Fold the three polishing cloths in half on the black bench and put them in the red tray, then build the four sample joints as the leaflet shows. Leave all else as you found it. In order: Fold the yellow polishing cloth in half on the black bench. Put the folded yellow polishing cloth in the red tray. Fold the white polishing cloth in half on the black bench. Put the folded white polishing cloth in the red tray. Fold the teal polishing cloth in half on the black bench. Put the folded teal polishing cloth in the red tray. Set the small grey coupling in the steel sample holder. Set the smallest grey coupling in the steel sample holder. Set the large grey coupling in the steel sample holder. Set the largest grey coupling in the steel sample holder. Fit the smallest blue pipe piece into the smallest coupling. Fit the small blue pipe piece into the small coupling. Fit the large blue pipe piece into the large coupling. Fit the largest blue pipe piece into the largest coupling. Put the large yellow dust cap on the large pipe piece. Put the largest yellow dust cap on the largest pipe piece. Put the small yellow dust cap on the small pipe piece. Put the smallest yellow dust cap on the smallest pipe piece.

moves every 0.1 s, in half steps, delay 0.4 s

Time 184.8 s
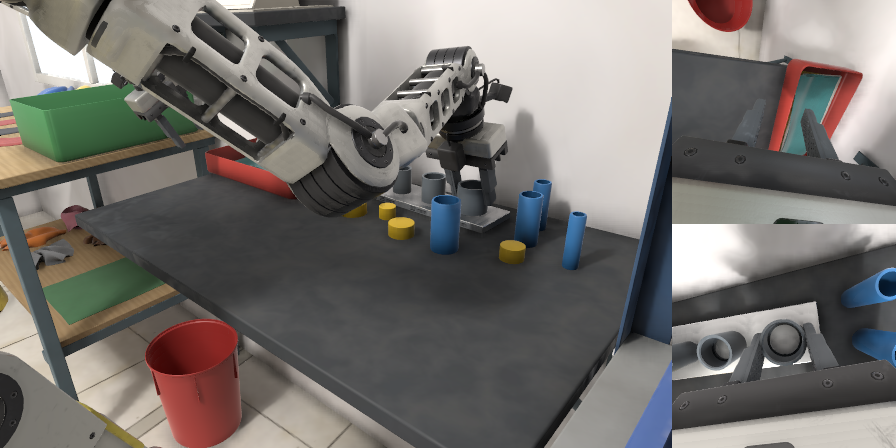C524 R548579439527593527572499430047e496539364 L422564498533588534562453563045e341480471

hold
hold
R497522494
R497516496496500503500
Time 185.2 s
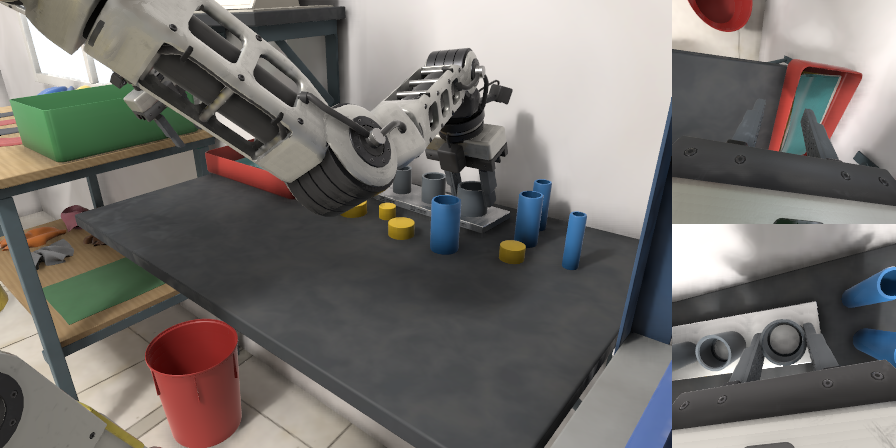C524 R548579439527593527572500430047e496539364 L421564498533588534561453563045e342480471

R498508498498500502500
R500502498498500500512
hold
hold
hold
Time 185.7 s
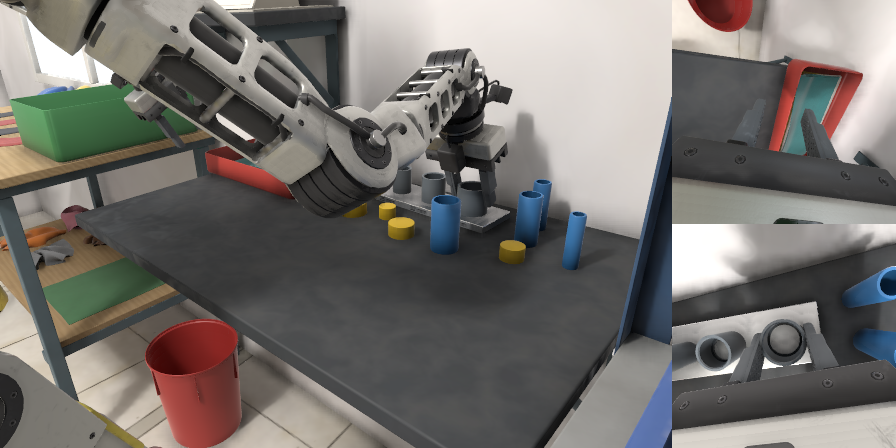C524 R548579440527592527572500430047e496539364 L422564498533588534562453563045e342480471

R500498502
hold
hold
hold
R500482500
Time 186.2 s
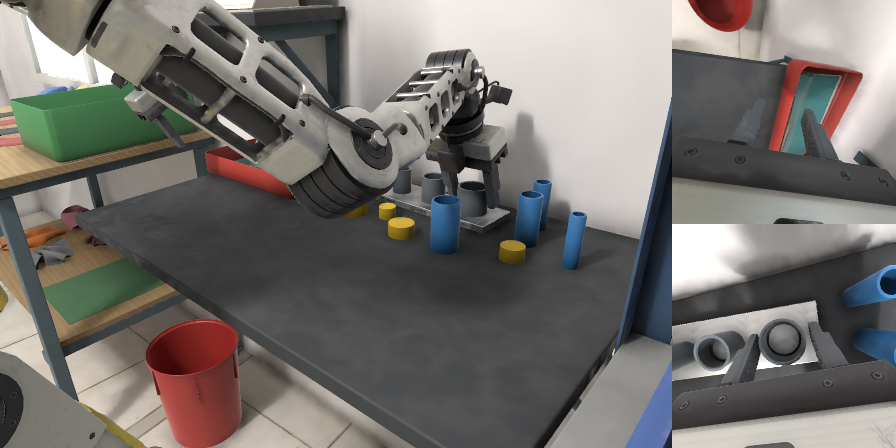C524 R548580439527593527572499430059e496539364 L422564498533588534562453563045e341480471

R500464500
R500456500
R500458500e514486498
R500458500
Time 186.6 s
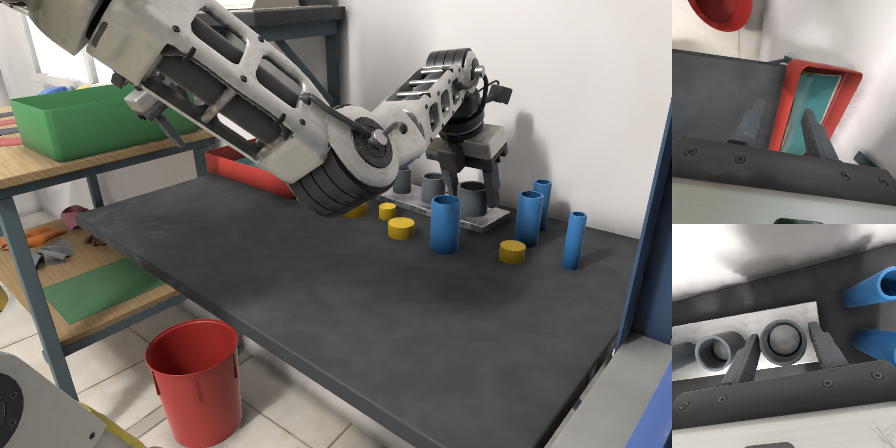C524 R548579439526593526572499430059e496539364 L422564498533588534562453563045e341480471

R501458496
R510462484
R519472467500502500494
R530486445500506500500
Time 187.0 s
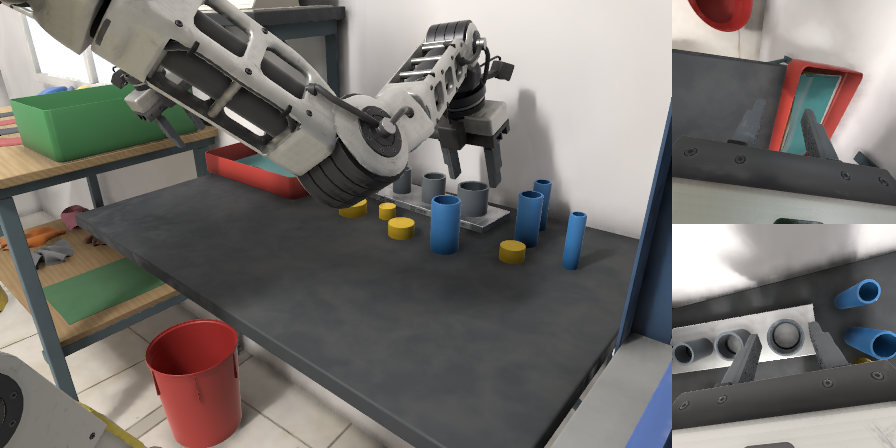C524 R548570439527593527572499430059e498536364 L422564498533588534562453563045e341480471

R538496431500510502491
R543500424500514500500
R543500424500514500493
R541500425500514500500
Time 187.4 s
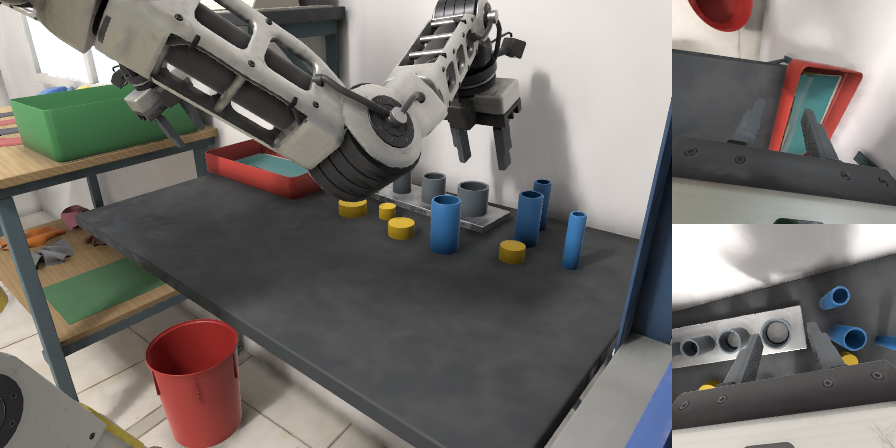C524 R551563434527593526571499430052e501534362 L422564498533588534562453563045e341480471

R541500427500514500493
R541502427500514500500
R541502427500514500500
R535510438
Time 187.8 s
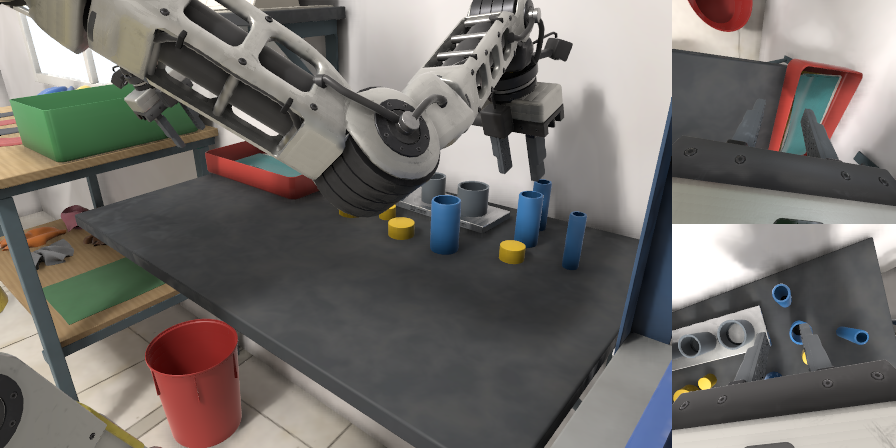C524 R560562418529593524564500423039e503533351 L422564498533588534562453563045e341480471

R523516456
R512512476
hold
hold
